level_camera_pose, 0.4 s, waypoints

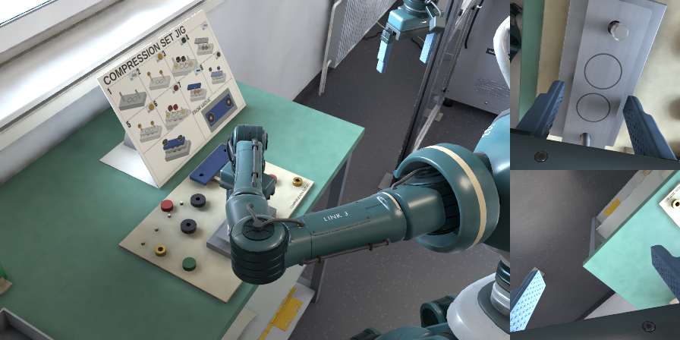R 365 607 1044, 0 100 0, -90 0 -43, 110. L 26 877 814, 1 100 -1, -87 1 50, 62. Base. Camera 933, 4 67 74, 100 -5 0
R591652511500600500410500457110 L507719454501600499413501550062 B500500500

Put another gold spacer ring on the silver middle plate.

L503707452500600499413501550038
